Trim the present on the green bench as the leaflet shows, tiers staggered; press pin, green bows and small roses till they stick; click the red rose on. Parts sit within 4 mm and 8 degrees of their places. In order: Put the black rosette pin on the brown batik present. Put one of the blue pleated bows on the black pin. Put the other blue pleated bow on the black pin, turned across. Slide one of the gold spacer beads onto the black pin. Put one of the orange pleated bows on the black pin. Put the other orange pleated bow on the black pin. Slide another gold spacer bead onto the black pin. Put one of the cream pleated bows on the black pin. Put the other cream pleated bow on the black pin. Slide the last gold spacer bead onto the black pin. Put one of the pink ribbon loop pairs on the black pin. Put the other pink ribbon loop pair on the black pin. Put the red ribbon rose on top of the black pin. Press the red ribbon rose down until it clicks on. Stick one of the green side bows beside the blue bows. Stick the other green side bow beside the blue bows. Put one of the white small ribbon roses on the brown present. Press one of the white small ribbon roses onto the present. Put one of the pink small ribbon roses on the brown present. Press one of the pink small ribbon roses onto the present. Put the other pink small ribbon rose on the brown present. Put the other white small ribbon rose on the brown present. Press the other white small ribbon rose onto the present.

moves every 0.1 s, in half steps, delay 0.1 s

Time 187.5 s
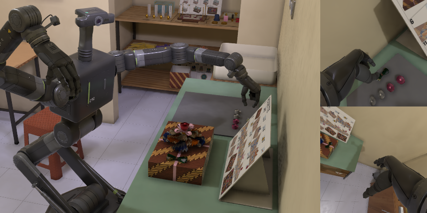C527 R431625530500600500588500452096t515488623i521606624m504606625r487607622l472604602e360629568 L613715682499600500408499538012t515472624i515434625m506457574r490459566l479460559e529671739

L510566513501480498500e502524494
L502546504e501520496
L499522502
L497508500
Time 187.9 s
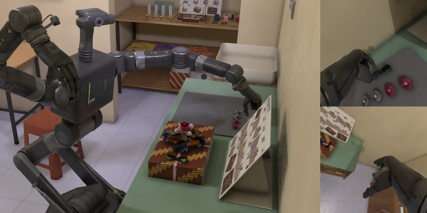C527 R431625530500600500588500452096t515488623i521606624m504606625r487607622l472604602e360629568 L617730686499600500403499524012t515472624i515434625m506457574r490459566l479460559e530676738

hold
hold
hold
hold
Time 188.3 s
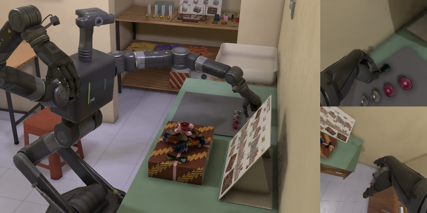C527 R431625530500600500588500452096t515488623i521606624m504606625r487607622l472604602e360629568 L617731686499600500403499524012t515472624i515434625m506457574r490459566l479460559e530676738

hold
L497496500
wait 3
L497512500
L496524502
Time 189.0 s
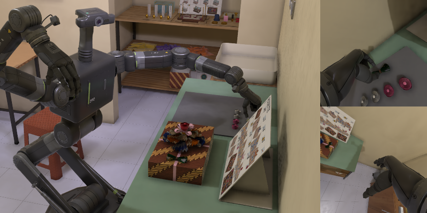C527 R431625530500600500588500452096t515488623i521606624m504606625r487607622l472604602e360629568 L617731685500600500403499524012t515472624i515434625m506457574r490459566l479460559e530676738

L496534502
L498532503
L498526503
L499516502
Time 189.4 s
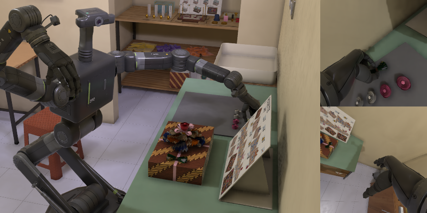C527 R431625530500600500588500452096t515488623i521606624m504606625r487607622l472604602e360629568 L616738685499600500403499524012t515472624i515434625m506457574r490459566l479460559e530679738

hold
hold
hold
Lt500497500i500502500
Lt500495500i500504500
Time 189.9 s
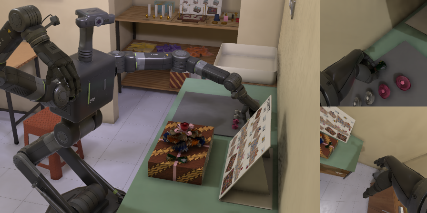C527 R431625530500600500588500452096t515488623i521606624m504606625r487607622l472604602e360629568 L616739685500600500403499524012t515472624i515434625m506457574r490459566l479460559e530680738

Lt500495500
Lt500495500i501504500
Lt500496500i501504500
Lt499496500i500504500
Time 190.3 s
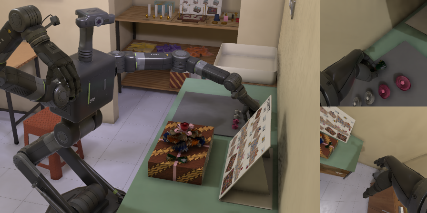C527 R431625530500600500588500452096t515488623i521606624m504606625r487607622l472604602e360629568 L616739685499600500403499524004t515466624i516438625m506456574r490459566l479460559e530680738

L499498502t500499500i499500500
Lt500495498i500504498m500500499r500500499
Lt501491497i501508497m500500497r500500497l500500498
Lt501489496i502511496
Lm500500497r500500497l501500497
